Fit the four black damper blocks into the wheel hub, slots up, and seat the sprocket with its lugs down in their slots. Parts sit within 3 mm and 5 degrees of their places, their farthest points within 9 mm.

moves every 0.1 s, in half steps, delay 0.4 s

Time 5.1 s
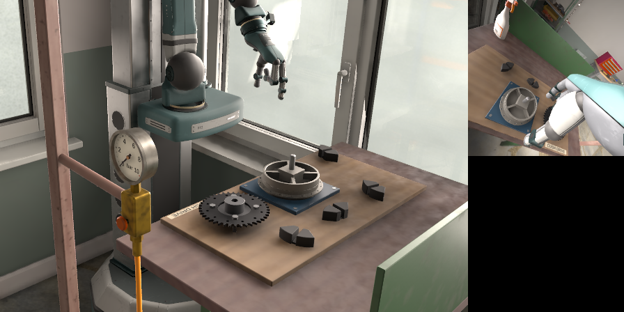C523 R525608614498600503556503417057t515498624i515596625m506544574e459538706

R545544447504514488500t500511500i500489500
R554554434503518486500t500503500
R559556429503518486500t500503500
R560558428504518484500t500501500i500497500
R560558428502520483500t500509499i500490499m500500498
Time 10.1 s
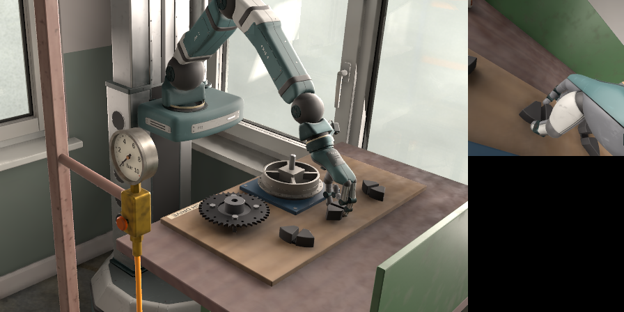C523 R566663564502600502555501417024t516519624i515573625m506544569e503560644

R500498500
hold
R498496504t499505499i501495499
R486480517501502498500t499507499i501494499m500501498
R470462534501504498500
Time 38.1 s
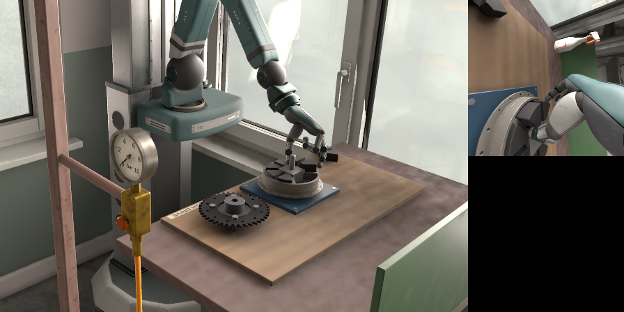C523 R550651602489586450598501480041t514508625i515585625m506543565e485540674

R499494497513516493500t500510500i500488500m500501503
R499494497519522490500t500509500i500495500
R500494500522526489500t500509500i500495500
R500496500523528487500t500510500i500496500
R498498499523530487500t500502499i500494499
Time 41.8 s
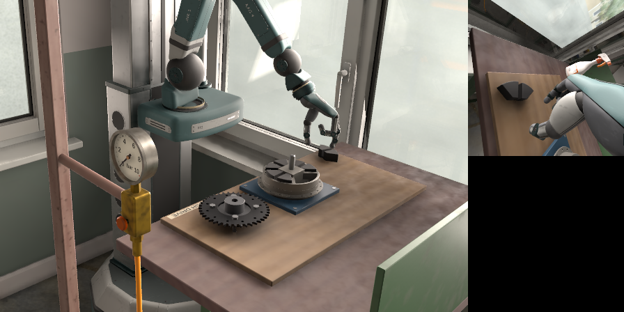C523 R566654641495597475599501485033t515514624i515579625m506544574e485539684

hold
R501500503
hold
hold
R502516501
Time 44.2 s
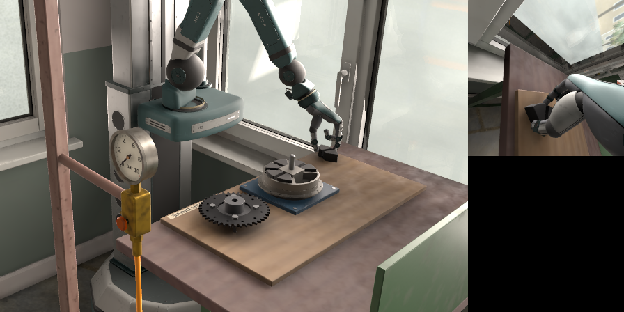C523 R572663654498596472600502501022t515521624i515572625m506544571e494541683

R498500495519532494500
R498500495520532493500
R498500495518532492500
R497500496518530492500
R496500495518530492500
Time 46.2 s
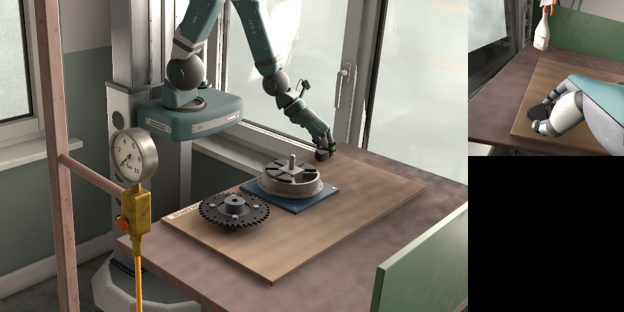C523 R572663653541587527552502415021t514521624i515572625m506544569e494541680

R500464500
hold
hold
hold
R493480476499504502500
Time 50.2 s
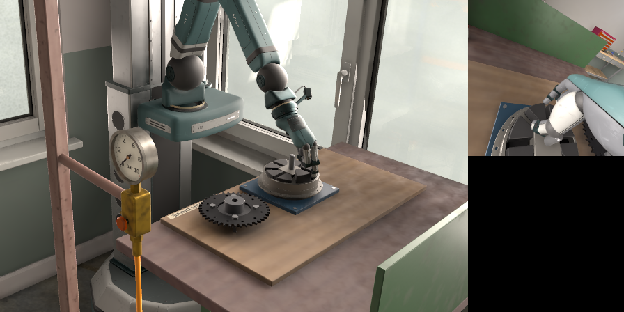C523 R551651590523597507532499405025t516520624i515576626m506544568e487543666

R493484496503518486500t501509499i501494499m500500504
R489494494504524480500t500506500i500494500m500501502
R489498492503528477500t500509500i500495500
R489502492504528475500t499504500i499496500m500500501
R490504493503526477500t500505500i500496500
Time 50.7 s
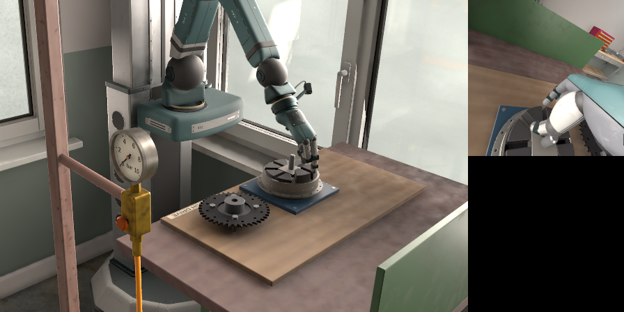C523 R551647589525597507529499404023t515519625i515572626m506543573e486542668

R493512496504518484500t500502499i500495499m500500499
R496520498502508492500t500502500i500497500m499500500
R498526499t500503499i500496499m500500499
R497528501500500500500t500506499i501495499m500500497
R498532499
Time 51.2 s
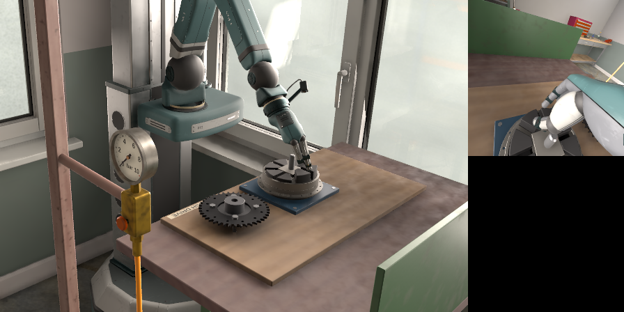C523 R549646588545590502507499400012t515528625i515566625m506544574e484541669

R498532499t499505499m500500497
R500522500i500498499m500500497
R500520500i500499500m500500497
Rm500500497
Rm500500497
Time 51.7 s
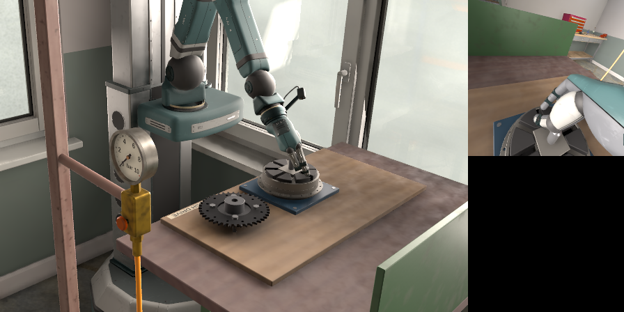C523 R549651587548588501503500400004t517533624i516560624m506544572e486543666

R500514500
R500492500t497495501i499505501m500500501
R496462498t497484502i499516502m500500505
R481432485499502502500t498477501i499523501
R461424475500506504500t499480500i499519500m500500502
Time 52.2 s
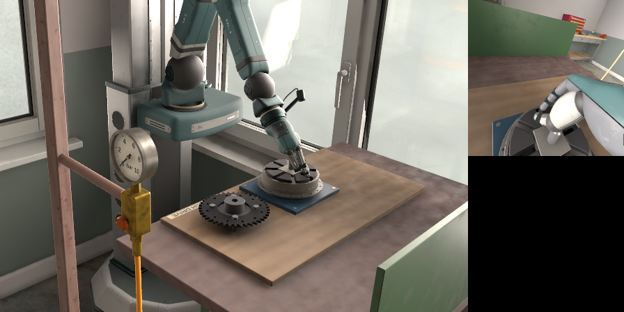C523 R549652587548587500502499400001t518535623i517558624m506544567e486543665

R441452457500508509500m500500504
R427486445499510511500t500495500
R420514441501510512500
R419526440501510512500
R418530442501510512500
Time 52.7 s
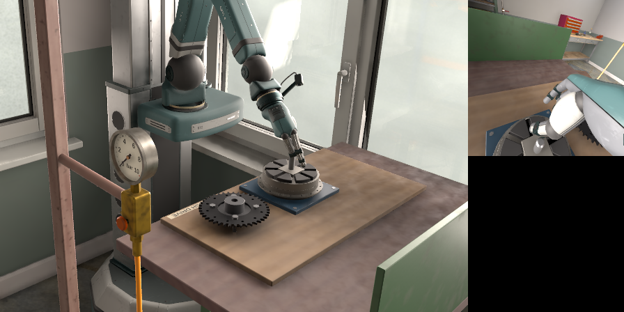C523 R544639584546589500500500400033t515514624i515580625m506544571e481540671

R416532441501510510500
R416532441501510510500
R418532442501510510500
R427528449500508509500
R442522460501506507500
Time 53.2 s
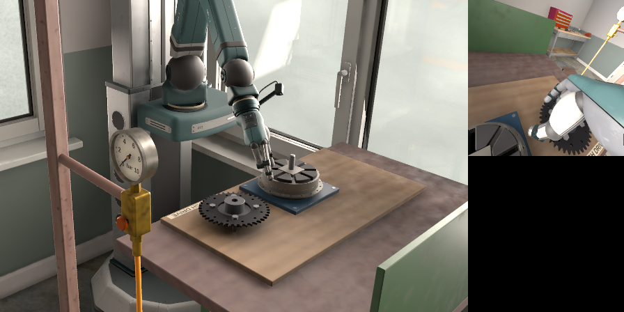C523 R524644569537593496491500400038t515511624i515582625m506544574e479541666

R465512477
hold
hold
hold
hold
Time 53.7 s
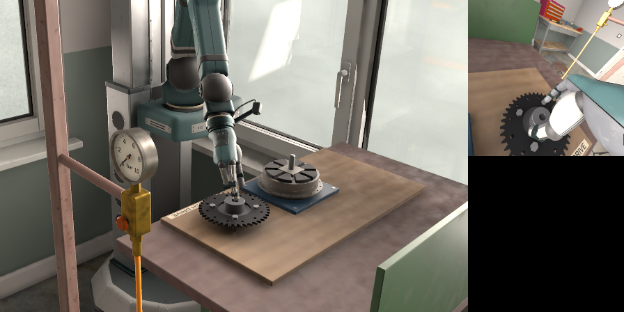C523 R507651557530595496484501401038t515511624i515582625m506544574e477546655

hold
R497518501
R497536501499498502500
R497542501
R498530499500500500500
R500516500
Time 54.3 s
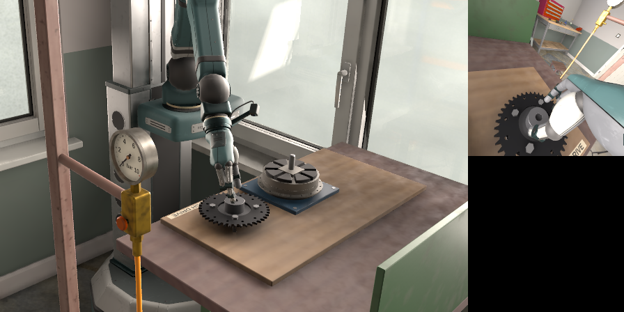C523 R506651556530595495484500401038t515511624i515582625m506544574e477546654

R500506500
hold
Rt500506500i500495500
hold
Rt500506500i500495500
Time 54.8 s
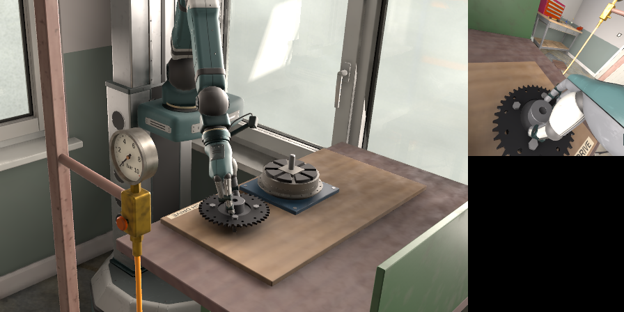C523 R505658556529596495484500401038t515511624i515582625m506544574e478548650

Rt500504500i500495500
Rt500503500i500495500
Rt500503500
Rt500499500i500499500
Rt500512498i501489498m500500498
Rt502526494i503476494m500500497
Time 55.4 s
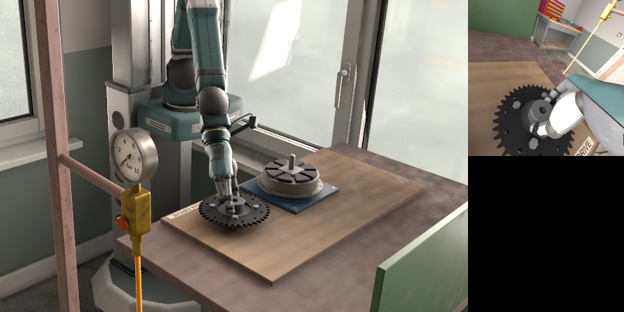C523 R505659556529596495484500401029t515517624i515577625m506544574e478548650

Rt503536488i505466488m500500497
R500500500499498502500m500500497
R503496499500490509500t503536488i504465487m500500497
R506494497502480517500m500500497
R508494498502472522500m500500497
R505494498501470523500m500500497
R504496500499468522500
R507496499497468523500i506466488m500500497
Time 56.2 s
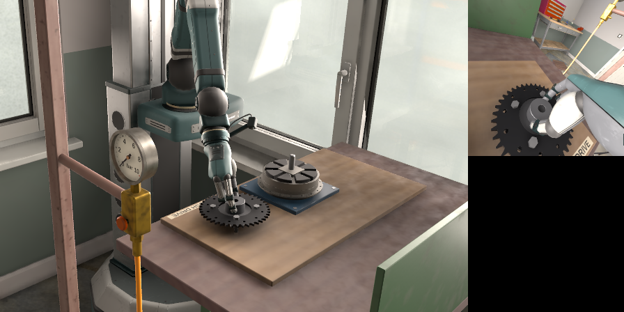C523 R505659556527596496487500401023t517520624i520573625m507544570e477548650

R508496502497468523500
R508496502496468520500t496536487m500500497
R508496502495468522500
R508496502493468521500
R510496503494470519500t493534488i506464486m500501499
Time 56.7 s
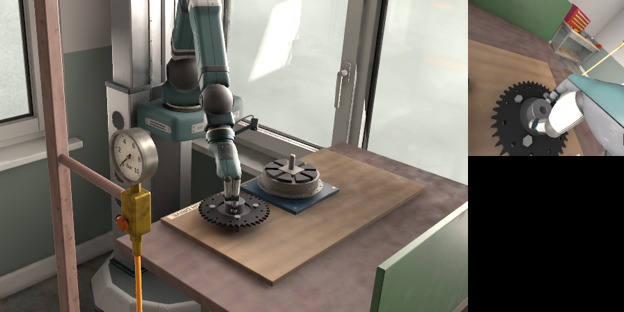C523 R505659556508600501512500401023t521520624i514572625m507544566e478549649

R509494505493472517500
R507482504496482512500
R504466505
R504442502
R502430501
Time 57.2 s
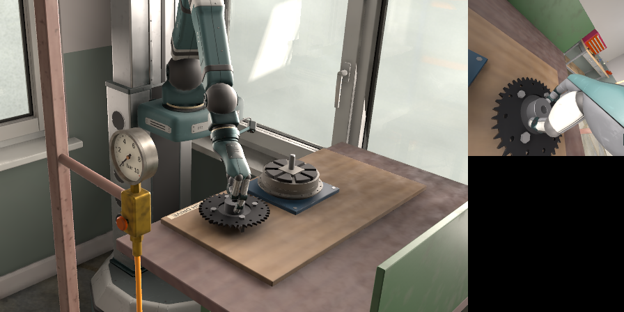C523 R505658556490599496538500408022t522521624i514574625m507544563e479549649

R502438501t509532489
hold
Rt513532489
hold
hold
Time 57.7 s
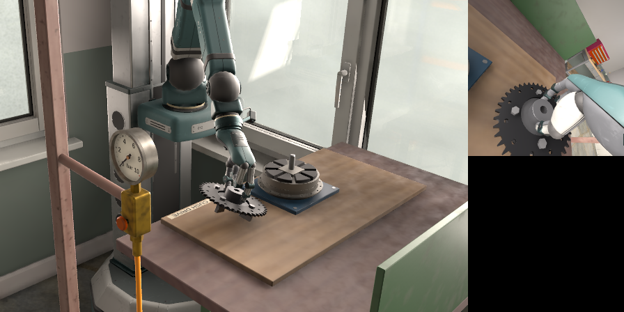C523 R506650556486599493545500411021t507523623i523573626m507545563e479546654

Rt509534488
hold
R497490501
Rt507534488i498463485
hold
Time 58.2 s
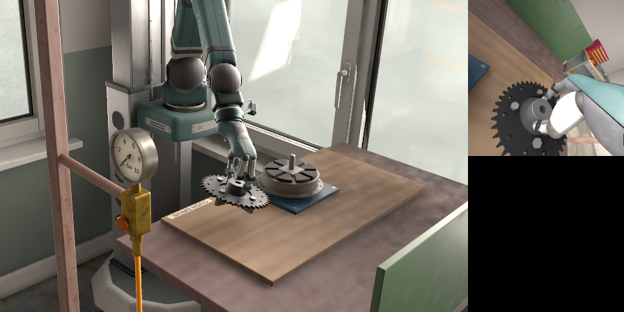C523 R506647556486599493545500411023t514521624i523573626m507545563e478546655

hold
Rt504535488i502464486
R505476507
R514444517499498497500
R529424534500498496500t499535488
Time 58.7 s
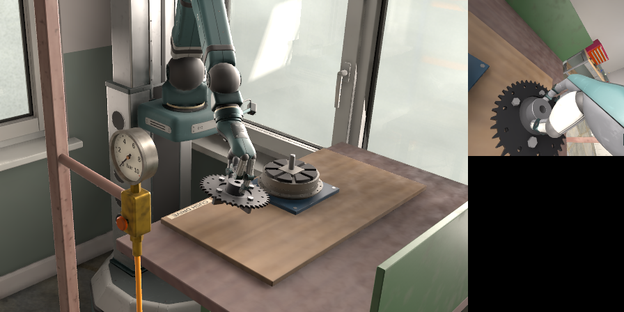C523 R506647556486599493545500411023t519521624i518573626m507545563e478546655

R547426557502498492500
R561442572503496490500
R568452580503496490500
R570460581504494488500
R572464582504494488500t499535488i504465486
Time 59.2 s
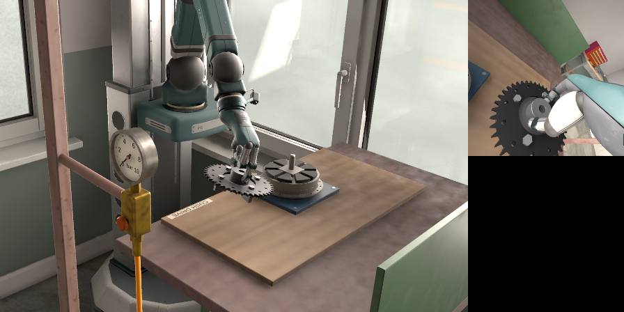C523 R509639559487599493546499411023t522520624i516573625m507545563e477543661

R573470583504492488500
R574476586506492489500
R566494576506492489500
R553518558505494491500t498535488
R533526536
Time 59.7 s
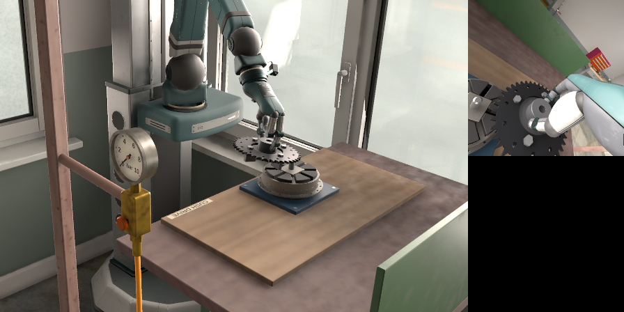C523 R525629578496600495549497413023t521520624i516573625m507545563e476538676

R517514516
R506498506
hold
R501492503
R499492502500500500500
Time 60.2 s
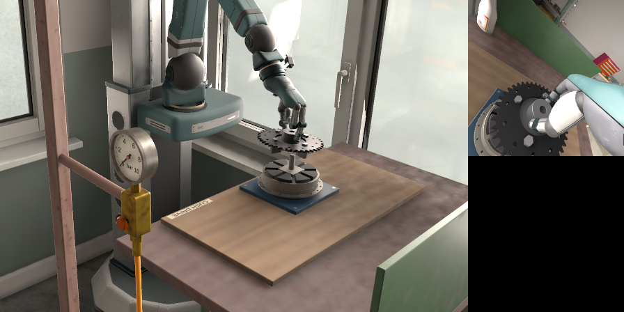C523 R539631594503600498554497416023t519520624i514573625m507545563e475537682

R498486499t499535488
R491462491501504498500
R478440477501510498500
R458456457500518496500
R439492435500524496500
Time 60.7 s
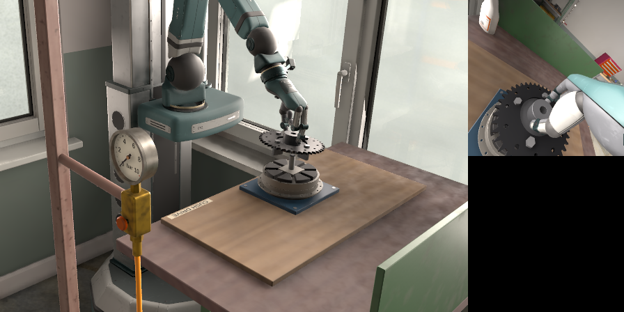C523 R540631595504600499554497416023t518520624i514573625m507545563e475537682

R433526425502528496500
R433540427502528496500
R431548431500526496500
R432550429498526495500
R432550429498524495500
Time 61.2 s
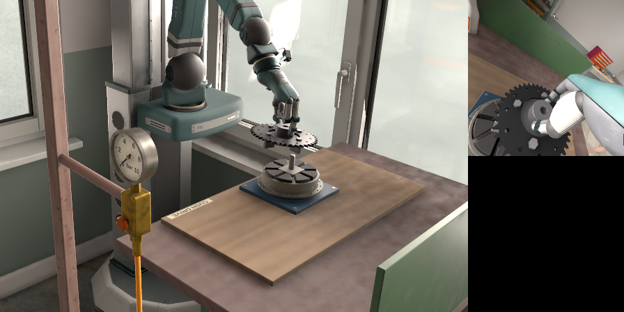C523 R533625587506600499544496410024t514520624i514573625m507545563e474537682

R432550432500524496500
R433552434499522497500
R439556440499518497500
R458554459499512497500
R476546480498506499500t505535488
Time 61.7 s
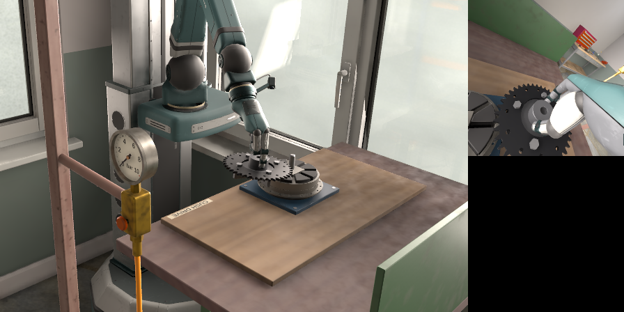C523 R518639569510599498522496403024t513520624i514573625m507545563e477541667

R488534496498502499500
R496528500t504527492i504472491
R497514501t501509498i501490498
Rt499499500i500501500
Rt500497500i501503500
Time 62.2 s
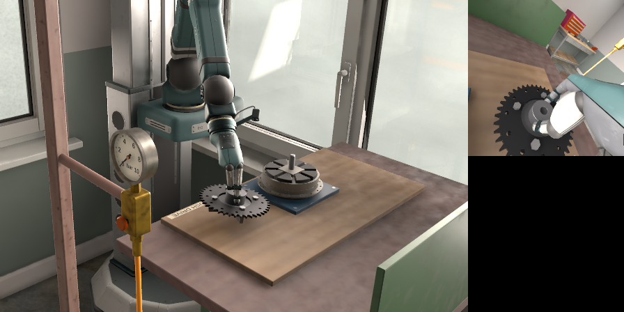C523 R506654556512599497508496400023t512520624i514573625m507545563e478547653

Rt500495500i501504500
R499498502500500500500t501488500i501511500m500499505
Rt502491500m500499506
Rt502495500i500504500m500501507
R499498502t501500500m500500506
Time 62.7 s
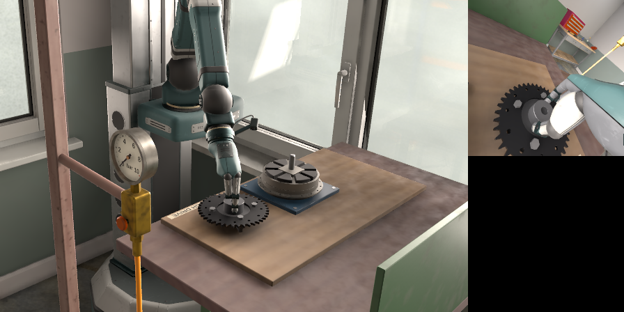C523 R506658556512599496508495400027t512518624i514576625m507545563e478548650

R499484502t501502500m500500505
R500468500m500499504
R500460500
R500464500
R500478500
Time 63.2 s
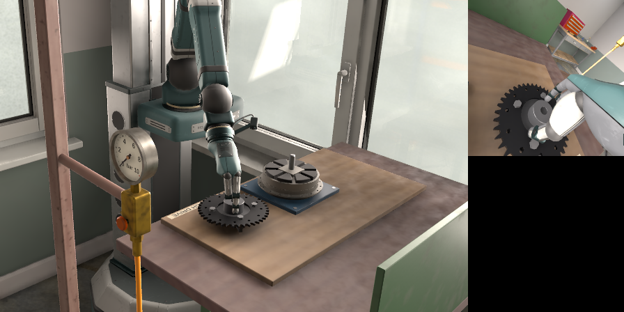C523 R506658556513599496508495400040t514509624i515584625m507544570e478548650

hold
hold
hold
hold
hold
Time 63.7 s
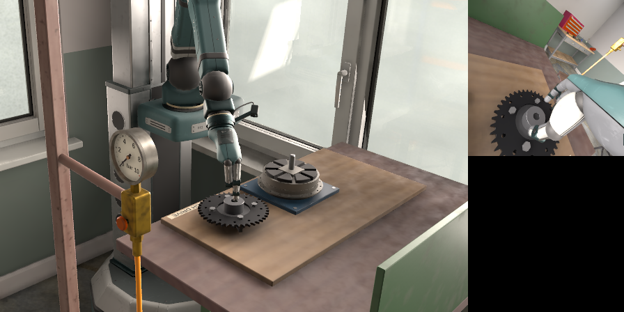C523 R506650556512599496508495400038t515511624i515583625m507543574e477546655

R503500499
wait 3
R499504497505498503500
R497508496508496507500
R497506496506496506500
R498502499
hold
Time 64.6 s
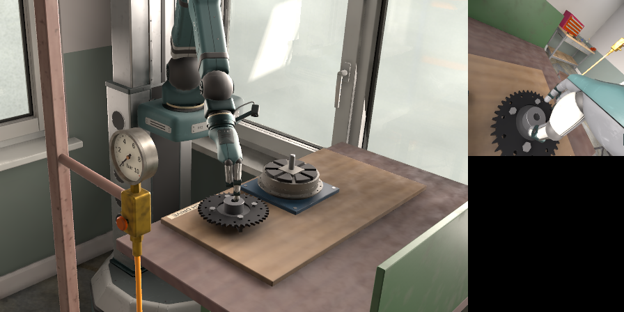C523 R506650556513599496508495400038t515511624i515583625m507543574e477546655

hold
R501518498
R501536498
R501540498
R500530500
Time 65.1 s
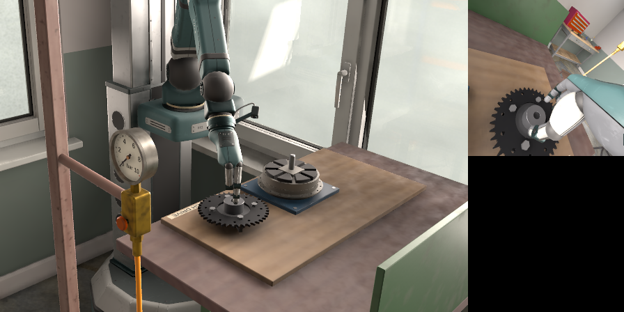C523 R505651556510600501510500401038t515511624i515583625m507543574e477547653

R499516502
hold
R500500500
Rt500504500i500495500
hold
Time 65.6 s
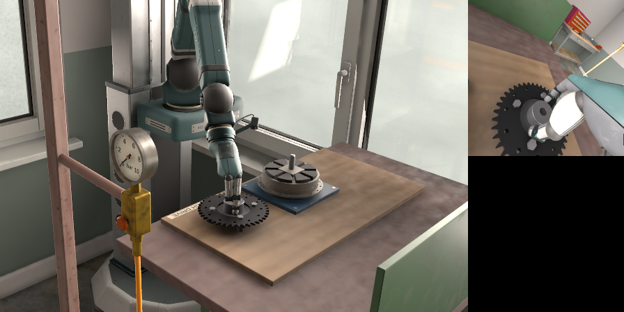C523 R506658556510600501510500401038t515511624i515583625m507543574e478549649

Rt500504500i500495500
Rt500504500i500495500
Rt500504500i500495500
Ri500495500
Rt500504500i500494500
Rt500499500i500499500
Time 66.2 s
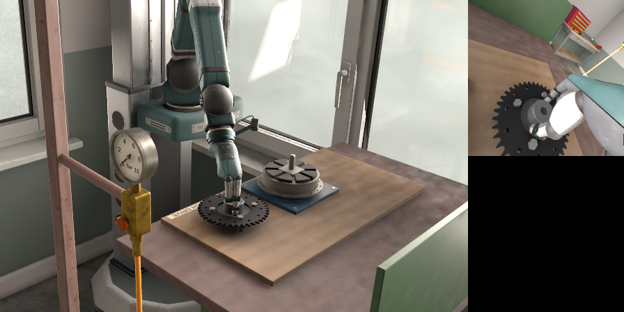C523 R506659556510600501510499401031t515514624i515578625m507543574e478549649

Rt501513498i502487497m500500499
Rt502526494i503474492m500500497
R500500500502498501500t503536489i505465487
R502498501501490507500m500500497
R502496501498482512500t503536488i505465486m500500497
R506496501496474516500m500500497
R509496500495472518500i502464486m500500497
R509496500494470519500
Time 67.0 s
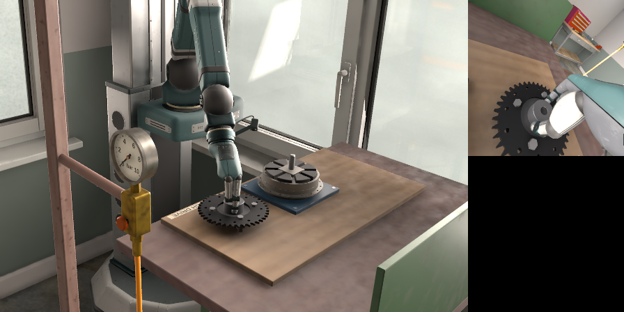C523 R506659556509600501511500401024t515519624i515572625m507544571e479549649

R510496503494470519500m500500497
R507498504495472518500
R507496504494478515500
R507482504495486509500t496535488m500501498
R505464503
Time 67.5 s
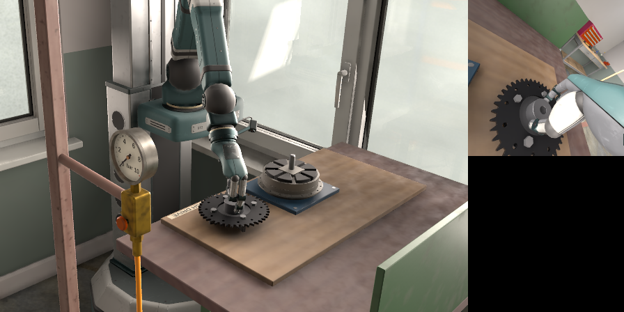C523 R505658556495600498530500405023t520519624i517572625m507544567e479549649

R506442501
R504430500
R502440501
R501466503t505535488m500501499
hold
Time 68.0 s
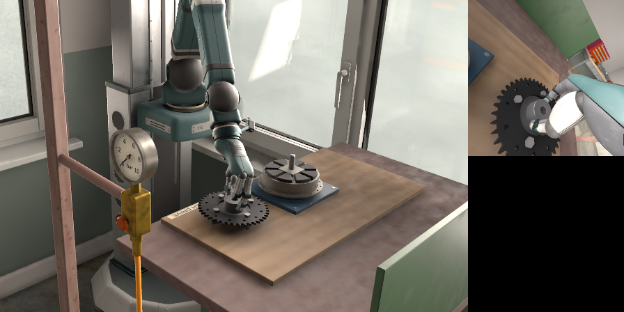C523 R506656556486599493545500411024t516520624i518572626m507544564e479548650

Rt506535488
R501490503500500500500
R515472519501500498500
R532454538501500494500
R548444558501500489500t506535488
